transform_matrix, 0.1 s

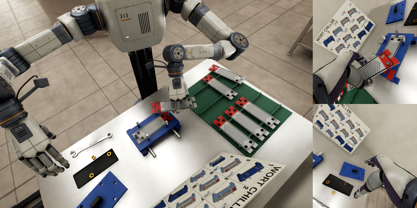R 625 -349 293, 0 0 -100, 93 37 0, 96, tips 15 -12 123, 21 106 124, 4 106 125, -13 107 122, -28 104 102. L 469 66 130, 0 -1 -100, -99 17 0, 54, tips 15 -12 124, 24 -81 125, 6 -81 125, -10 -42 57, -22 -42 51. Base. Camera 875 -59 745, -57 6 -82, 25 96 -10
right matrix: -0.374 0.928 0.002 0.625 0.928 0.374 -0.001 -0.349 -0.002 0.002 -1.000 0.293; gripper: 0.096; thumb: 0.015 -0.012 0.123; index: 0.021 0.106 0.124; middle: 0.004 0.106 0.125; ring: -0.013 0.107 0.122; little: -0.028 0.104 0.102
left matrix: -0.170 -0.985 -0.004 0.469 -0.985 0.170 -0.006 0.066 0.007 0.003 -1.000 0.130; gripper: 0.054; thumb: 0.015 -0.012 0.124; index: 0.024 -0.081 0.125; middle: 0.006 -0.081 0.125; ring: -0.010 -0.042 0.057; little: -0.022 -0.042 0.051
base: 0.000 0.000 0.000

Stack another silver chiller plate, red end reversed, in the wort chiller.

right matrix: -0.374 0.928 0.003 0.624 0.928 0.374 0.000 -0.349 -0.001 0.003 -1.000 0.293
left matrix: 0.117 -0.993 -0.002 0.489 -0.993 -0.117 -0.007 0.002 0.007 0.003 -1.000 0.128; gripper: 0.040; thumb: 0.016 -0.022 0.123; index: 0.023 -0.077 0.125; middle: 0.006 -0.077 0.124; ring: -0.011 -0.042 0.057
